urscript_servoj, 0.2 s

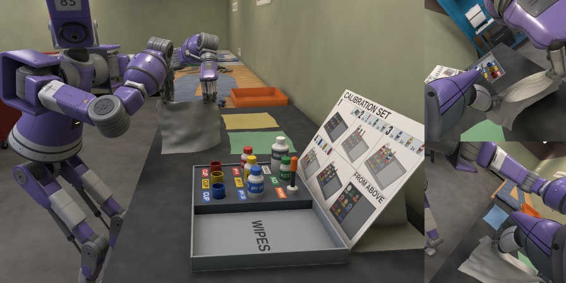R joints 102 14 -53 106 96 -91 -22, 380 82 201, 0 0 -100, -34 94 0, 0, tips 14 50 122, 18 62 124, 3 59 124, -13 58 122. L joints 118 51 -72 96 106 -73 -25, 529 137 200, 0 0 -100, -34 94 0, 0, tips 17 -52 121, 20 -65 124, 3 -57 125, -13 -57 122. Torso joints 387. Base. Camera 914 -978 480, -29 89 -36, 95 30 -3
servoj([1.7875, 0.2455, -0.9296, 1.8483, 1.6774, -1.5846, -0.3772]) # right
rq_move(255) # right
set_thumb([0.014, 0.050, 0.122]) # right
set_index([0.018, 0.062, 0.124]) # right
set_middle([0.003, 0.059, 0.124]) # right
set_ring([-0.013, 0.058, 0.122]) # right
servoj([2.0633, 0.8839, -1.2614, 1.6771, 1.8490, -1.2725, -0.4305]) # left
rq_move(255) # left
set_thumb([0.017, -0.052, 0.121]) # left
set_index([0.020, -0.065, 0.124]) # left
set_middle([0.003, -0.057, 0.125]) # left
set_ring([-0.013, -0.057, 0.122]) # left
set_torso([0.387])
set_base([0.000, 0.000, 0.0000])

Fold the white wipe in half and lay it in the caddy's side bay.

servoj([1.8110, 0.2950, -0.8785, 1.8363, 1.7393, -1.6329, -0.4064]) # right
set_thumb([0.021, 0.084, 0.100]) # right
set_index([0.020, 0.040, 0.116]) # right
set_middle([0.004, 0.050, 0.120]) # right
servoj([2.1013, 0.7952, -1.2558, 1.6240, 1.8339, -1.2937, -0.3825]) # left
set_thumb([0.020, -0.083, 0.100]) # left
set_index([0.020, -0.044, 0.117]) # left
set_middle([0.005, -0.045, 0.119]) # left
set_base([0.000, 0.000, 0.0004])
